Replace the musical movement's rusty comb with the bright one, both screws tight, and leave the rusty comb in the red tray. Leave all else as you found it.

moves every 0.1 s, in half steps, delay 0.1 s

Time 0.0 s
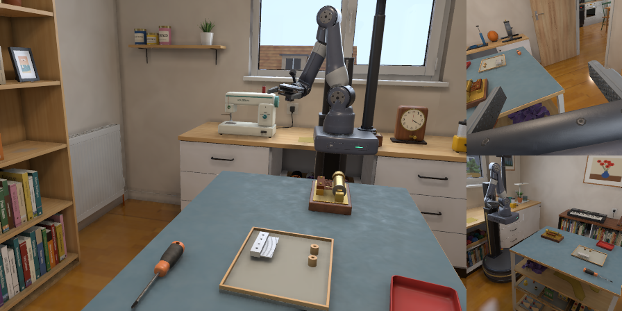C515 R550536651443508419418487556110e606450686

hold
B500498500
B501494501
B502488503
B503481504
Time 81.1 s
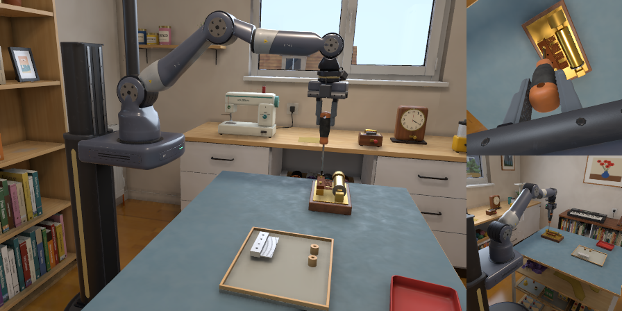C515 R568548521500600501580501440031e487476543

R498510501499516498500
R498506501500458500500
R499502498500412500500
R499502498499394498500
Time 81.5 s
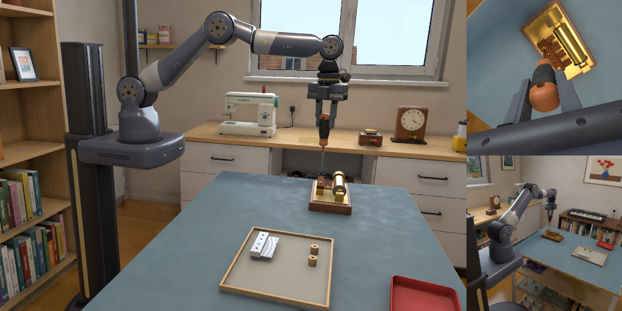C515 R568549521500600500591501460031e488476543

R499500498499390498500
R500500500498388499500
R500500500498388499500
R500500500499390498500
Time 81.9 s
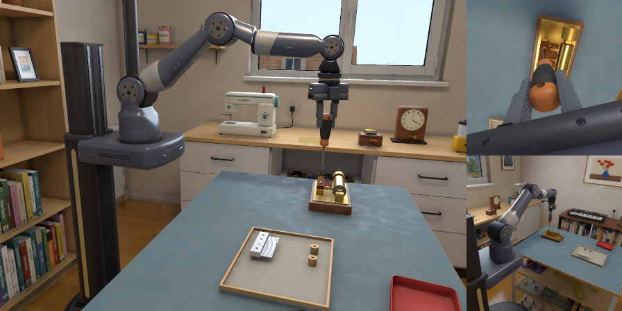C515 R568549521500600500591500541031e488477543

R500500500499390498500
R498500501499390498500
R499500502498390499500
R499500502498390499500
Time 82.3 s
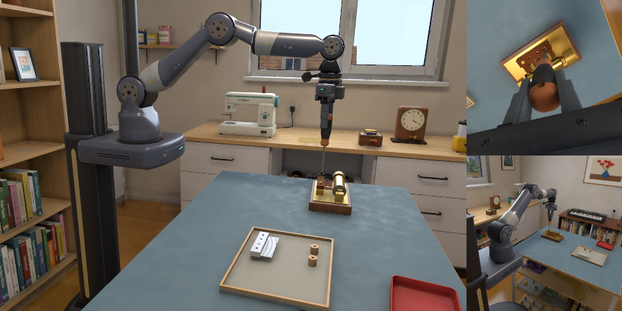C515 R569549522500600500532500595031e488477544

R498502501500390500500
R498500501500390500500
R498500501499388498500
R496500501499390498500
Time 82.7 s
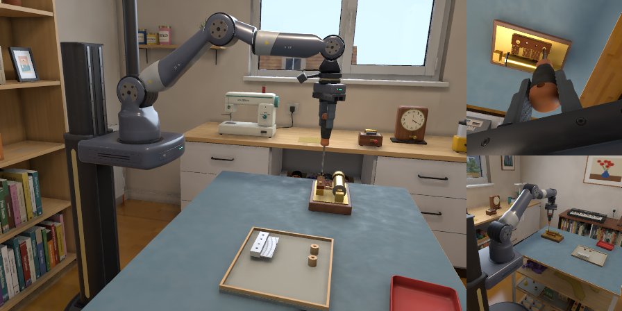C515 R569549522500600500451500587031e488477544

R496502501499390498500
R496500501498390499500
R496500501498390499500
R496502501500390500500
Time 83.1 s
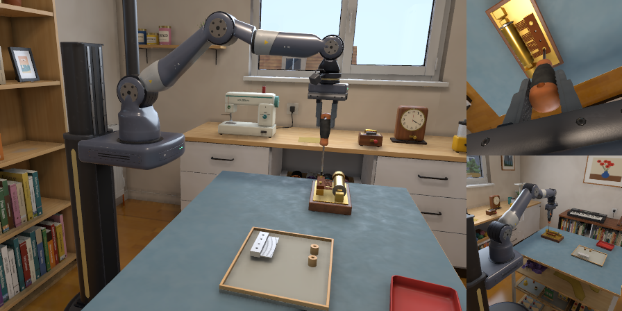C515 R568549522500600500403500523031e487476544

R496502499500390500500
R496502499499390498500
R496500499499392498500
R498502499500392500500
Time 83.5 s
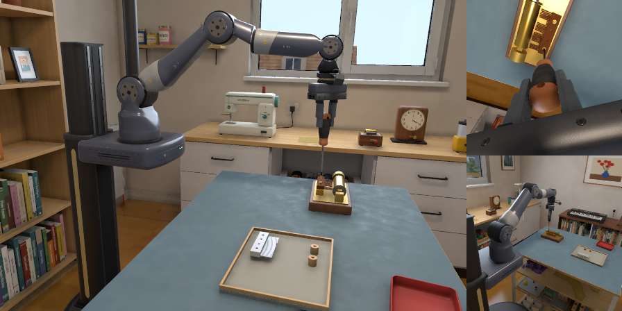C515 R568549522500600500418500443031e487476544

R498500499500398500500
R496494499499436498500
R496488499499484498500
R498488501500538500500
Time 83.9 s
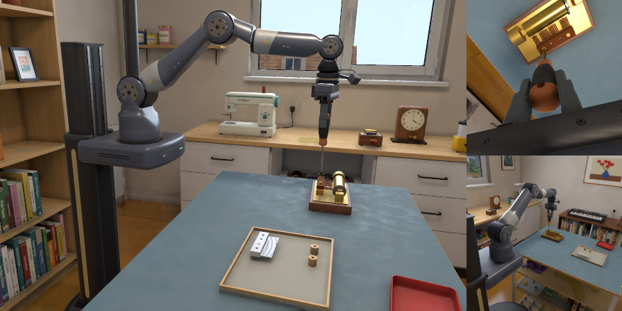C515 R568548522500600500453500412031e487475544

R500494500500580500500
R500498500500598500500
R498496501502600499500
R498498501502600501500
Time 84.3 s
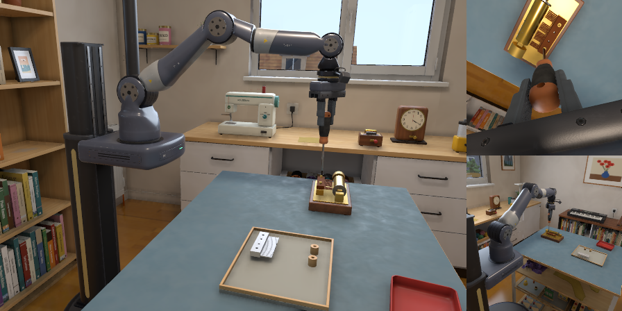C515 R568548522500600500408500461031e487475544

R498498501502600501500
R500498500500600500500
R499496498500598500500
R498498499500600500500
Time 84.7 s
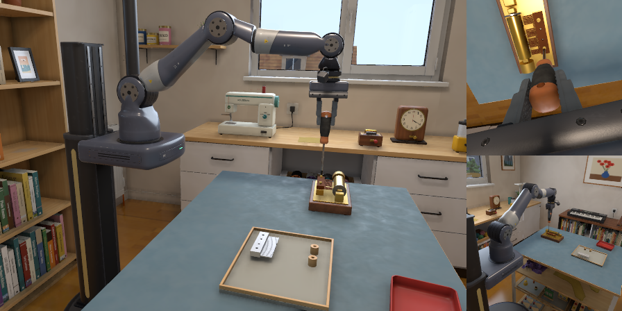C515 R568548522500600500406500534031e487476544

R498500499502600499500
R500498500502600499500
R499496498501600502500
R498498499501600502500
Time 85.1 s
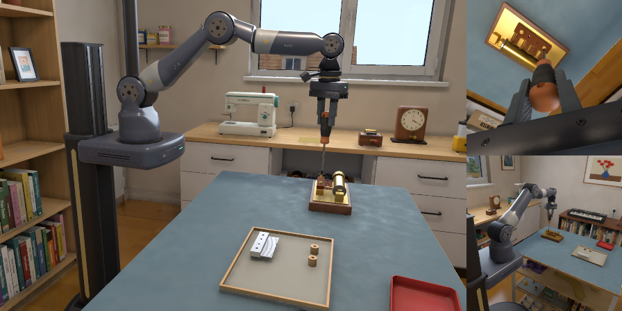C515 R569548522500600500456500590031e488477544

R498498499502600499500
R497498497502600499500
R497498497500600500500
R498498499500600500500
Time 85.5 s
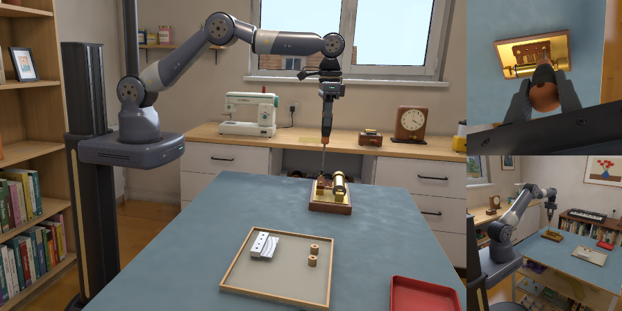C515 R569548521500600500530500595031e488477543

R496496499500592500500
R496496499500558500500
R498498499
hold
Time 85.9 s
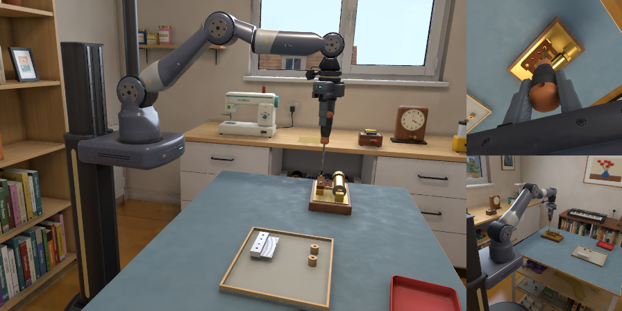C515 R568548521500600500568501573031e488476544

R498498501
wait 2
R498504501
R498510499500494500500
R498508501500460500500
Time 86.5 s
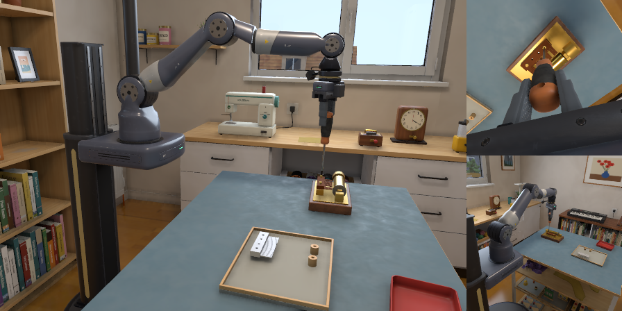C515 R569549522500600500568500574031e488477544

R498502501500420500500
R498502501499404498500
R498502501499402498500
R498502501500400500500
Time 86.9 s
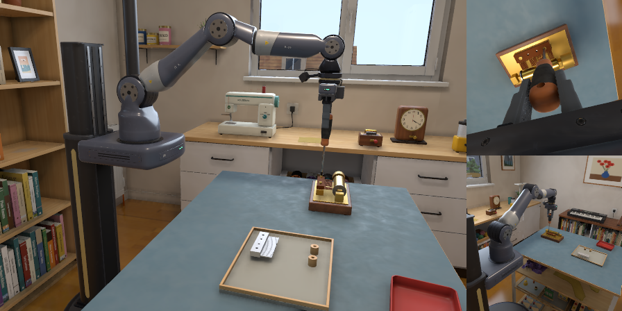C515 R569549522500600500516500599031e488477544

R499502502500400500500
R499502502499400498500
R496502501499400498500
R496502501499398498500
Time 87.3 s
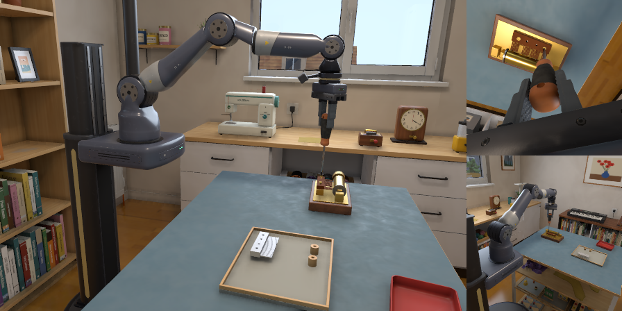C515 R569549522500600500444500583031e488477544

R496502501499400498500
R496502501498400501500
R496502501498400501500
R496502499500400500500
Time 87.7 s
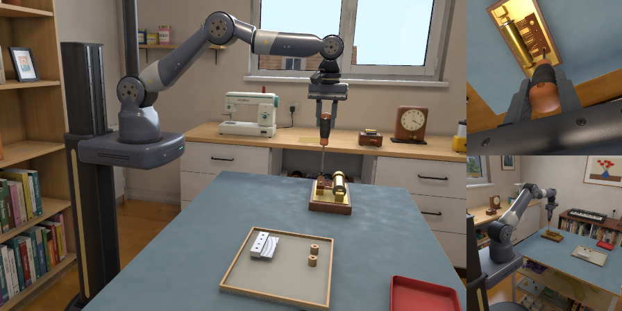C515 R568549522500600500402500521031e488476544

R496502499499400498500
R496502499499400498500
R496502499500400500500
R496502499500398500500
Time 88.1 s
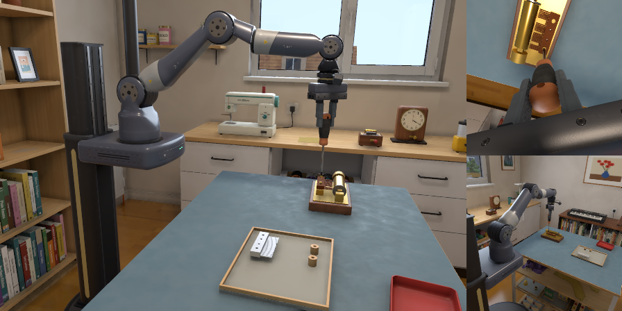C515 R568549522500600500415500448031e487476544

R496502499499406498500
R496502499499442498500
R498502499500480500500
hold
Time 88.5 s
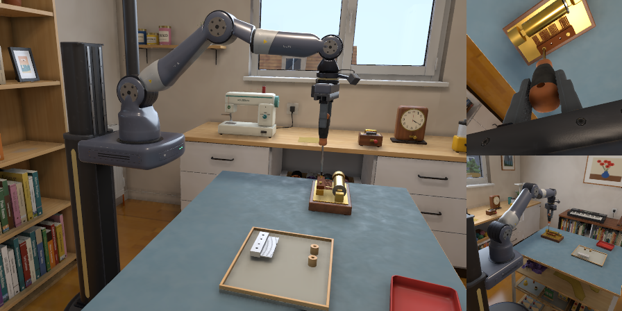C515 R568549522500600500454500411031e487476544

hold
R491488498498504501507
R482478494496508501500
R452490484488520501500
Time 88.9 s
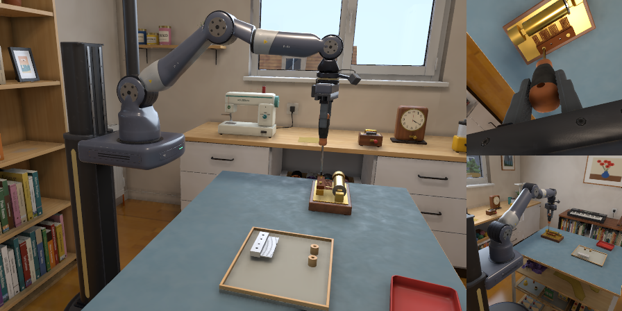C515 R567548522500600499453499412031e486474544

R424512473482534501500
R406524467477542500500
R399528465477544500500
R395530464475546498500
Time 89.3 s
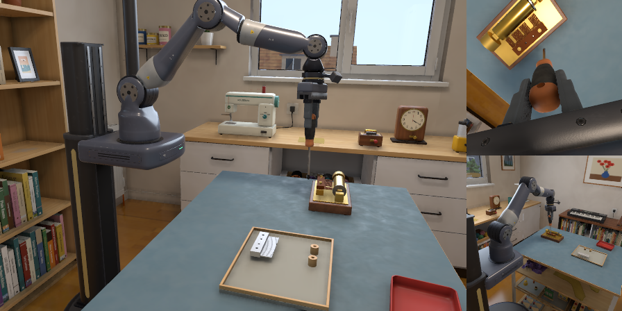C515 R551551516498599485432488427031e474460546

R395530464474546497500
R395530464474546495500
R393528463473546491500
R393528465472544489500
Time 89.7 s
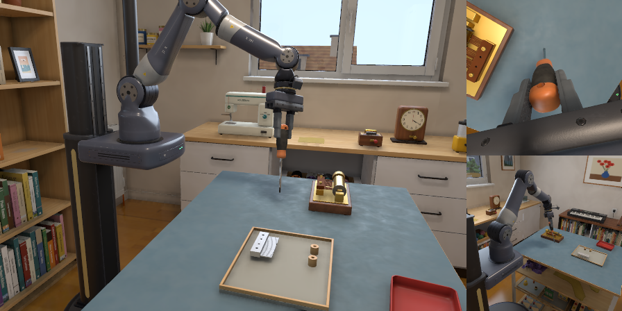C515 R528558508494594468412480458031e464452548

R393528465472542489500
R397528463472542487500
R397528463471542483500
R398528465470540481500
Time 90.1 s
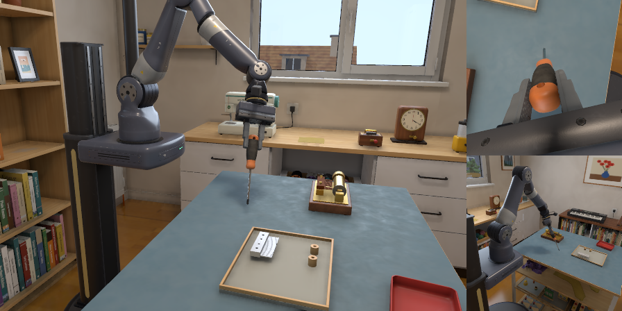C515 R505564500491586450402485492031e458449547

R402526468473536483500
R425530477479528485500
R448534485485520490500
R477540500488510495500
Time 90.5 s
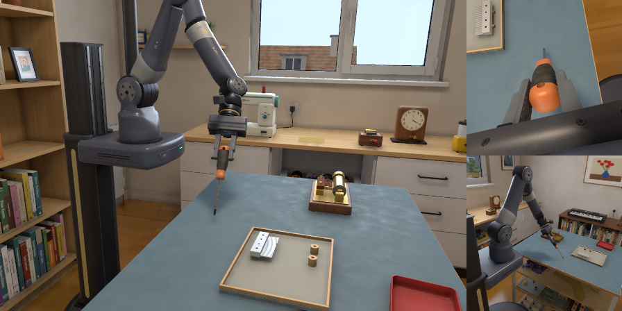C515 R487571494488578438401498516031e459450544

R496546518489504499500
R506548531488502501500
R507552540488500503500
R506556538488500503500
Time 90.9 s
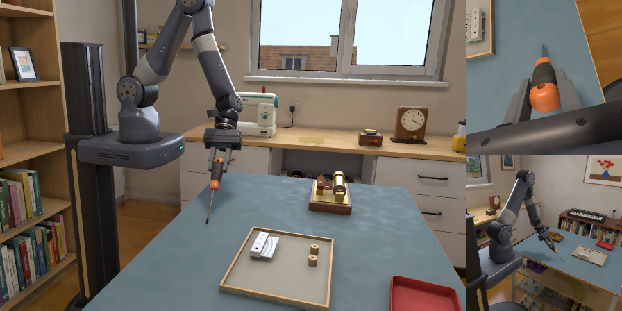C515 R486581499487572431402500519032e473459547

R505558534488500503500
R505560528488500501500
R504560522488500501500
R502552516490500503500
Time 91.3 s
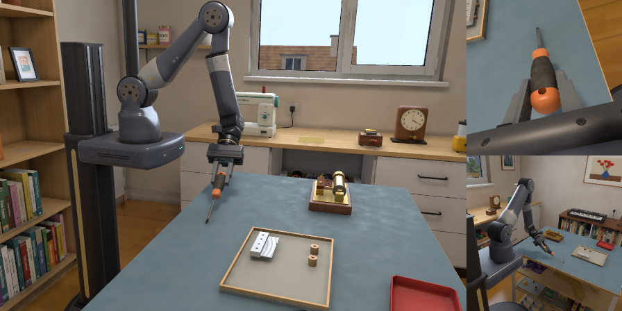C515 R488594505485564424402500519032e488474552

R501542510492500502500
R500534508494500500500
R500530506496500501500
R499516502
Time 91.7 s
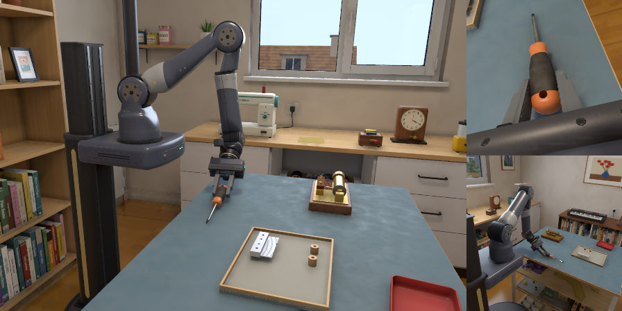C515 R488603508484558420402500519032e495485555

hold
hold
R498504499500500500515
hold
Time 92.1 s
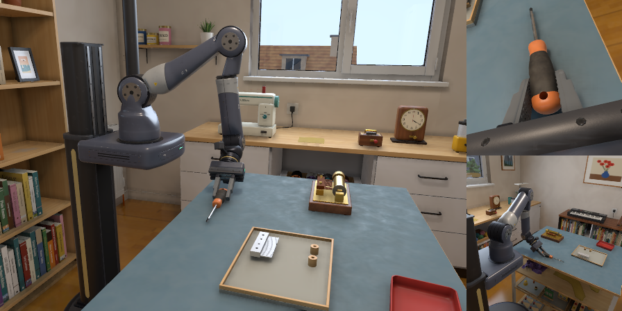C515 R488604508484557419402500519035e495486556

hold
hold
R494492502
R495476505
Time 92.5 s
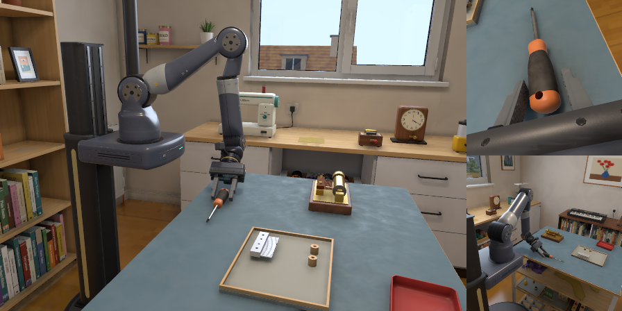C515 R488603508484557419402499519046e495485556

R509454510502500499494
R529438515
R552436515502502499500
R576444513504504499500
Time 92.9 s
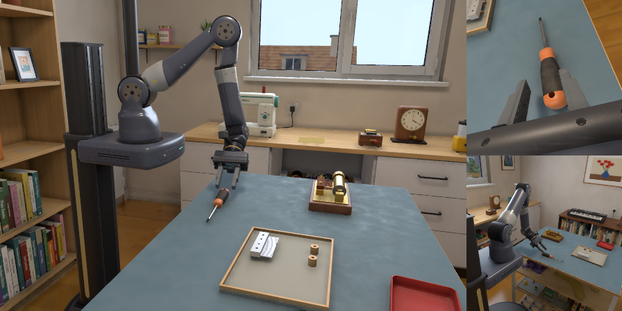C515 R495592511484558420402500519040e489475559

R592456511
R598466511504502499500
R600472510504502499500
R600474510503502497500
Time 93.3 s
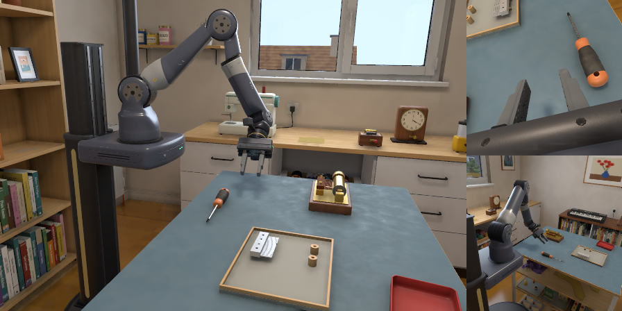C515 R516584514482560422402499522040e488473561

R598478511503502497500
R601478512504502499500
R600482510502502499500
R602486510501502498500
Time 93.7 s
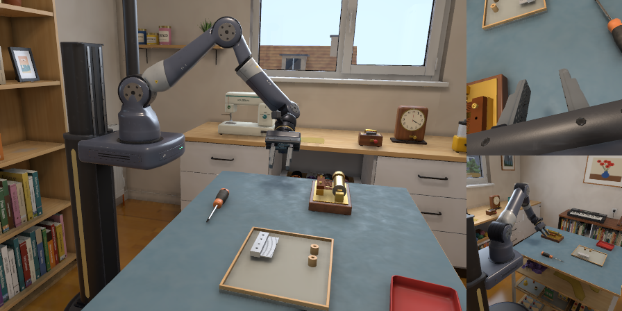C515 R539579516481562424403500524040e493480562

R600492510503502497500
R592500511504502499500
R575506509
R551508505501500498500
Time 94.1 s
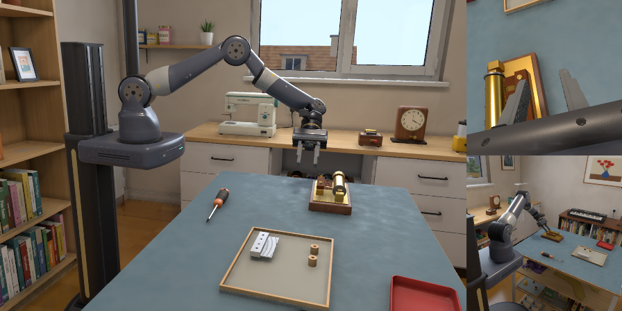C515 R559580519479564426403499526040e500496563

R529504500
R510500499
hold
hold
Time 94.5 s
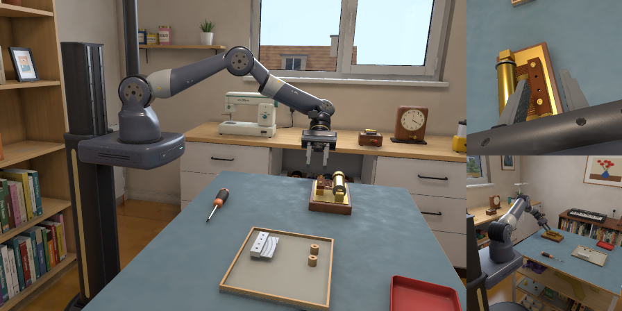C515 R563580519480564426403500526040e501500563

hold
R502500485
R507504473500500500493
R510518466
R511528470
